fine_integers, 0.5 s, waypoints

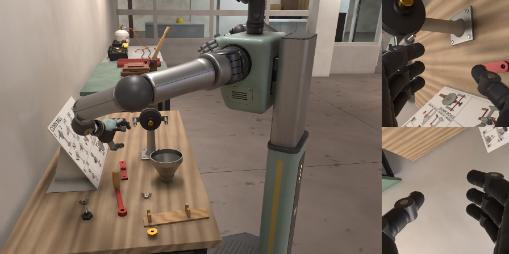R 462 -403 416, 68 53 -51, -38 85 38, 50, tips 0 -35 145, 23 33 146, 0 33 147, -23 33 147. L 487 273 181, 4 -87 -49, -17 47 -86, 55, tips 0 41 145, 23 -32 147, 0 -32 147, -23 -32 147. Base. Camera -348 1242 696, 44 -82 -36, -88 -48 1
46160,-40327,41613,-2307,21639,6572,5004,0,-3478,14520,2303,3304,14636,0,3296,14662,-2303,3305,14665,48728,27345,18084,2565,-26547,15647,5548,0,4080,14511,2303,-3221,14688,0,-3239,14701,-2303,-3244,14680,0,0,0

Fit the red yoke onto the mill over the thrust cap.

46102,-40307,41655,-2350,21626,6564,5012,0,-3469,14528,2303,3288,14653,0,3239,14657,-2303,3254,14652,50492,28677,15627,-3689,-29373,12091,4629,0,3389,14502,2303,-2930,14639,0,-2951,14652,-2303,-2963,14632,27,-19,-1
